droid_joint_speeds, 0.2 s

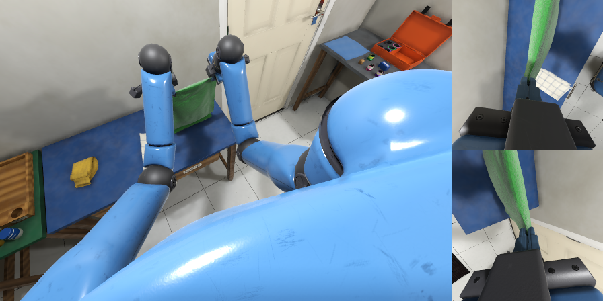R joints 9 30 116 4 -110 -96, 627 -284 1136, 59 -2 -81, 81 1 59, 5. L joints -33 45 89 -15 -110 -65, 627 -79 1137, 46 0 -89, -89 0 -46, 4. Torso joints 706. Base. Camera 83 -33 1613, 41 -23 -88, -50 -87 0

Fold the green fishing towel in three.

[0.12, -0.64, 0.68, 0.12, -0.04, -0.03, 1.00, -0.30, -0.71, 0.90, -0.27, 0.01, 0.11, 1.00, 0.000, 0.000, 0.000, 0.00]
